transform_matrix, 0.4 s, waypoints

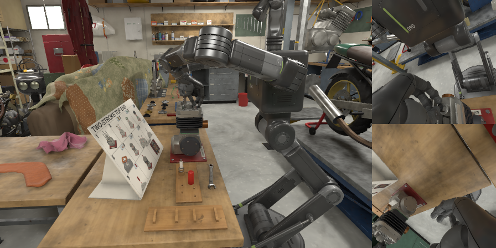R 412 -305 263, -26 97 0, 2 1 -100, 66, tips 15 6 124, 24 87 125, 6 88 126, -10 40 66, -21 39 59. L 354 62 255, 0 -1 -100, 88 48 0, 0, tips 16 -46 119, 25 -64 126, 5 -47 118, -10 -40 62, -22 -40 55. Base. Camera 364 1035 499, 3 -94 -33, -100 -3 -2
right matrix: 0.965 0.019 -0.261 0.412 0.261 0.007 0.965 -0.305 0.020 -1.000 0.002 0.263; gripper: 0.066; thumb: 0.015 0.006 0.124; index: 0.024 0.087 0.125; middle: 0.006 0.088 0.126; ring: -0.010 0.040 0.066; little: -0.021 0.039 0.059
left matrix: -0.475 0.880 0.005 0.354 0.880 0.475 -0.009 0.062 -0.011 0.000 -1.000 0.255; gripper: 0.000; thumb: 0.016 -0.046 0.119; index: 0.025 -0.064 0.126; middle: 0.005 -0.047 0.118; ring: -0.010 -0.040 0.062; little: -0.022 -0.040 0.055
base: 0.000 0.000 0.000

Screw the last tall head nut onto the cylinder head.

right matrix: 0.965 0.019 -0.261 0.411 0.261 0.007 0.965 -0.304 0.020 -1.000 0.002 0.264; thumb: 0.014 0.006 0.125; middle: 0.006 0.088 0.125; ring: -0.010 0.040 0.065
left matrix: -0.472 0.882 -0.003 0.350 0.882 0.472 -0.003 0.065 -0.002 -0.004 -1.000 0.251; gripper: 0.030; thumb: 0.015 -0.023 0.125; index: 0.024 -0.066 0.125; middle: 0.006 -0.066 0.125; ring: -0.010 -0.040 0.066; little: -0.022 -0.040 0.058
